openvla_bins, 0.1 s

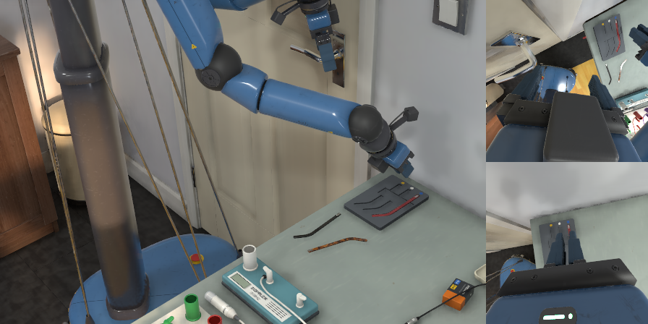R 358 14 1747, 51 41 76, 63 43 -65, 12. L 193 -249 1820, 26 77 58, 6 58 -81, 94. Camera 1947, -6 -81 -58

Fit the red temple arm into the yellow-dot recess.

132 130 132 128 128 128 32 127 131 125 128 128 128 255
